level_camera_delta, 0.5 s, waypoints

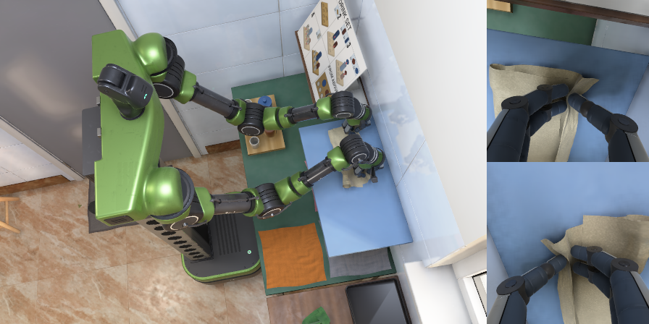R 258 1460 556, -1 100 0, -99 -1 -11, 6, tips 0 -10 143, 12 12 145, -12 13 145. L 235 1460 726, -2 100 0, 98 2 21, 0, tips 0 9 143, 12 -8 145, -12 -8 145. Base. Camera 1825, -12 91 39, 99 13 0

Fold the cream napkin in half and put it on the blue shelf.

R501503500500500500494t500521489i500482492m500481493 L500503500500500500501t500479489i500516493m500516493 B500500500
